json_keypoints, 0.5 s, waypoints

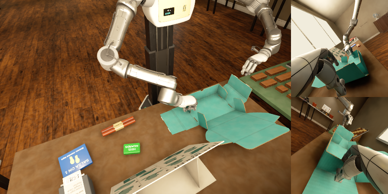R 544 -108 835, -2 24 -97, 17 96 24, 0, tips 18 41 122, 20 56 123, 7 49 68, -11 46 60. L 525 257 947, 15 -52 -84, -23 81 -54, 30, tips 14 -18 123, 16 -83 124, 7 -47 80, -11 -44 71. Base. Camera 1080 -537 1595, -68 21 -70, 37 93 -8
{"right": {"points": [546.3, -136.9, 951.3, 542.2, -117.2, 832.5, 545.7, -98.1, 837.3], "thumb": [18.1, 41.2, 122.3], "index": [19.7, 55.6, 123.0], "middle": [6.9, 48.7, 67.7], "ring": [-10.7, 46.1, 60.0]}, "left": {"points": [507.3, 319.5, 1047.9, 519.4, 277.9, 933.3, 530.8, 237.0, 960.4], "thumb": [14.3, -18.2, 122.8], "index": [16.4, -82.6, 123.7], "middle": [7.0, -46.9, 80.3], "ring": [-10.7, -43.5, 71.0]}, "base": [0.0, 0.0, 0.000]}

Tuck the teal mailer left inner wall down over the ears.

{"right": {"points": [526.6, -137.2, 944.0, 545.0, -117.3, 826.7, 546.7, -98.0, 831.9], "thumb": [18.2, 53.5, 117.4], "index": [21.4, 46.3, 118.4], "middle": [7.1, 47.9, 68.0], "ring": [-10.7, 46.2, 60.0]}, "left": {"points": [554.7, 255.7, 1089.8, 557.4, 242.1, 968.7, 561.9, 200.9, 981.1], "thumb": [15.3, -22.6, 122.8], "index": [17.2, -77.5, 123.7], "middle": [7.0, -46.9, 80.4], "ring": [-10.7, -43.7, 69.4]}, "base": [0.2, 0.0, 0.000]}
